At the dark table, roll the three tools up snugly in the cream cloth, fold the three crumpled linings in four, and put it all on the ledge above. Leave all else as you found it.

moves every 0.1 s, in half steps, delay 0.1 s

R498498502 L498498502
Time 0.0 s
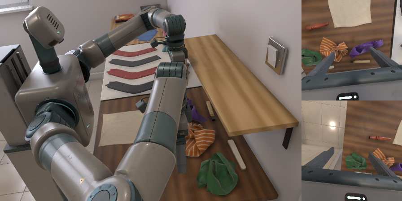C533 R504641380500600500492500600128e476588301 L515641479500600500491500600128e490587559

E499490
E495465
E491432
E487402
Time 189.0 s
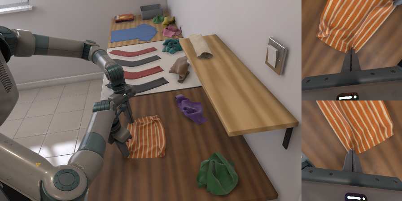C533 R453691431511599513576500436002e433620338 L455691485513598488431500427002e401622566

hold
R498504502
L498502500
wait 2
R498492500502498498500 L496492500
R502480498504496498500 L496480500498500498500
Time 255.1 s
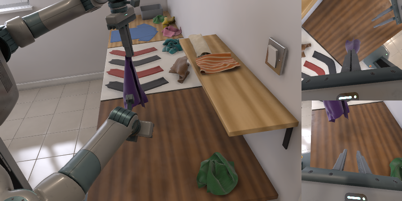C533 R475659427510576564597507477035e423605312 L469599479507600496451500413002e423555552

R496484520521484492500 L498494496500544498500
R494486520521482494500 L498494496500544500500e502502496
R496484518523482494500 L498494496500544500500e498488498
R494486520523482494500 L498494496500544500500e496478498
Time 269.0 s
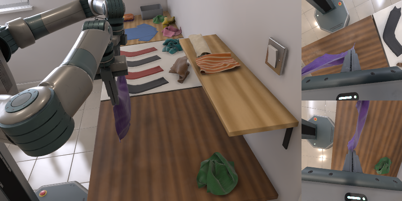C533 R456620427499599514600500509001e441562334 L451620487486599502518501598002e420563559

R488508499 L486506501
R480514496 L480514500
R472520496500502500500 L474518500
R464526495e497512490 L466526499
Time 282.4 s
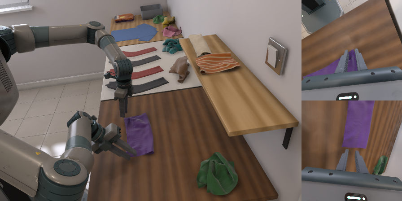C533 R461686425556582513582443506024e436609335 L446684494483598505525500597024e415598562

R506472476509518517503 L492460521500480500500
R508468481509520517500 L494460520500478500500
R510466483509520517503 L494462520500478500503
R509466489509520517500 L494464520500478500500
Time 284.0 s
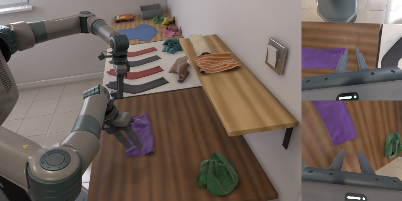C533 R466669419531595504585474455047e438598332 L444662507483598495472500596027e404587577

R504480504503524510505 L501472516500476500500e489484511
R503480506503524510500 L501472516500474500500e489482511
R503480506505524512500 L501474516500474500503
R503482506505524512500 L501474516500474500500
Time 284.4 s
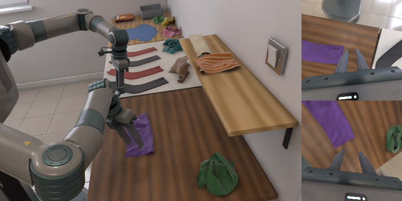C533 R467666420526597502580480443052e439597334 L444658510484598493459500591029e401584579

R505482507505524510505 L503474514500474500500
R503484508503526510500 L503476514500476500500
R503484508503524510500 L503478512500476500500
R503486510503522510500 L501480512500478500500
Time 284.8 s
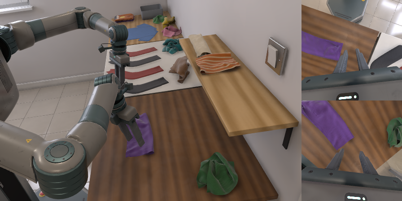C533 R468663421520598501572487432057e440596336 L445654512485598490446500584030e398582582

R503488508503518508503 L501484510500480500500
R501492506503516506500 L501486508500484500500
R499494506502512504500 L502490504500488500500
L500492502
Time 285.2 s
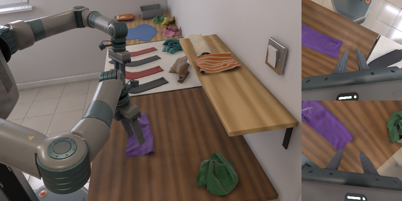C533 R468662423515599501565491424060e441596339 L446652514486598489437500578030e396581584

hold
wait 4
R498498498
R498498496 L498498496
hold
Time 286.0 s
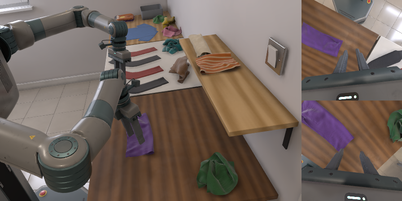C533 R468662424514599501563492423060e442596339 L446651515487598488436500576030e396581584

hold
hold
hold
R497500506502504502500e503496508
R497500514502506504500
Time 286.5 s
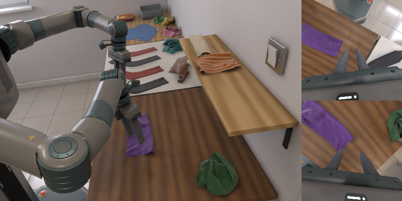C533 R468661423514599501563492423060e442596339 L446651514487598488436500576030e396581584

R496500526502510504500
R495502536499514506500
R494506548501520508500
R493510558501524510500
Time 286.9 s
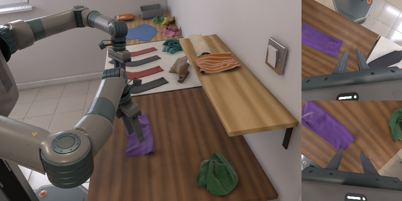C533 R468662427512599501560493420060e443596343 L446651514487598488436500576030e396581584

R492514564501526510500
R492518566501528510500
R490520565501528510500
R490524563501528510500
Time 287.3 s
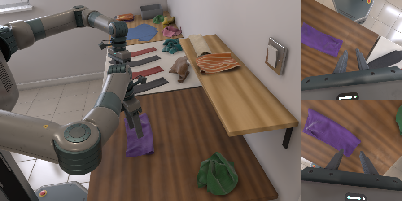C533 R467664435507600500550497413060e445598353 L446651514487598488436500576030e396581584

R490526565501526510500
R492528566501526508500
R492530570502526504500
R492534572502526502500
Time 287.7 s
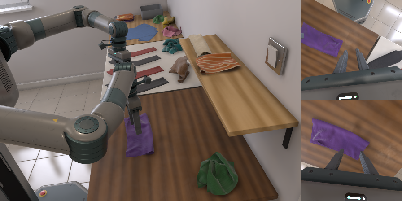C533 R466669448500600500534500406060e447602365 L446651514487598488436500576030e396581584

R490542569502526500500
R490548563500526498500
R492556549500522498500
R493560535500516498500
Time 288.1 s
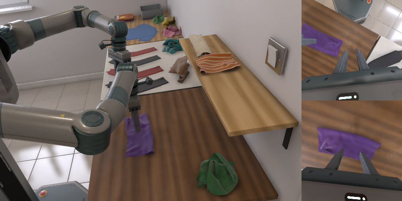C533 R465675459499600500520500402060e446607376 L446651514487598488436500576030e396581584

R496560522
R497556510
R498546504502502500500
R498534500
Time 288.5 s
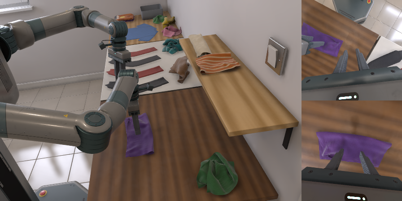C533 R465684464499600500513500401060e444612382 L446651514487598488436500576030e396581584

R498520498
hold
hold
hold
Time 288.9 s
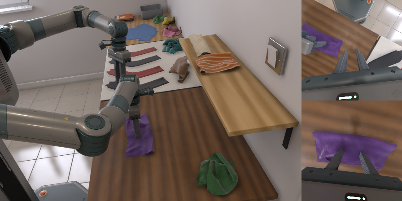C533 R464690464499600500512501401060e443615382 L446651514487598488436500576030e396581584

hold
R498498500
R498502500
R498504500
R498508498
R498508498
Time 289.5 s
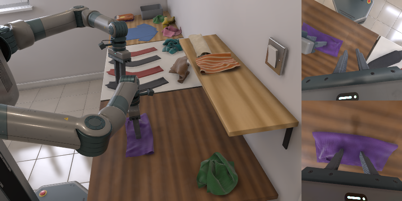C533 R464691465499600501512501401060e443615382 L446651514487598488436500576030e396581584

R498508498
R498508498500500500492
R498506498
hold
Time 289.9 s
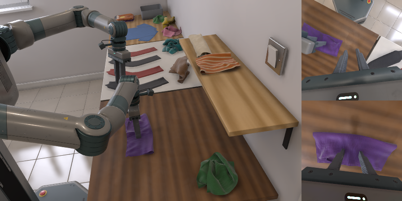C533 R464691464500600500512500401053e443615382 L446651514487598488436500576030e396581584

hold
R498504498502500500494
hold
hold
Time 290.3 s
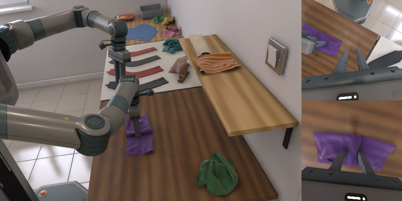C533 R464691465500600500512500401047e443615383 L446651514487598488436500576030e396581584

hold
R498504498502500500494
hold
R498506498
hold
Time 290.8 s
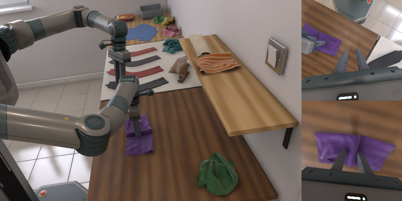C533 R464691464500600500512500401041e443615382 L446651514487598488436500576030e396581584

R498504498500500500494
hold
hold
hold
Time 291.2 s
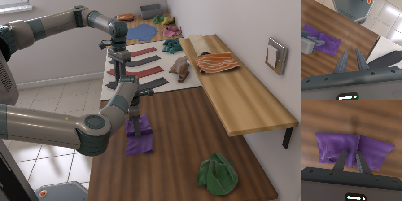C533 R464691464500600500512500401035e443615382 L446651514487598488436500576030e396581584

R498506498502500500494
hold
hold
R498504498
R498504498500500500494
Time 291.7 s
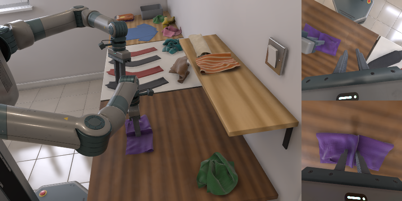C533 R464691464500600500512500401029e443615382 L446651514487598488436500576030e396581584

R498506498
hold
hold
R498504500502500500493
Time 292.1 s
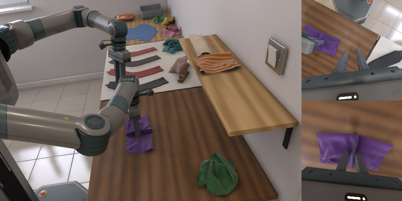C533 R464691464500600500512500401024e443615382 L446651514487598488436500576030e396581584

hold
R498506498
hold
R498506498500500500494
hold
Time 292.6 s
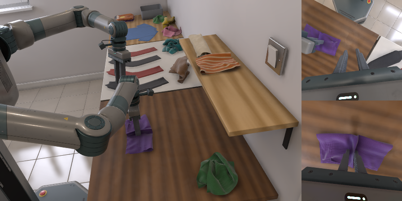C533 R464691464500600500512500401017e443615382 L446651514487598488436500576030e396581584

hold
R498504498
R498504498502500500496
R498506498
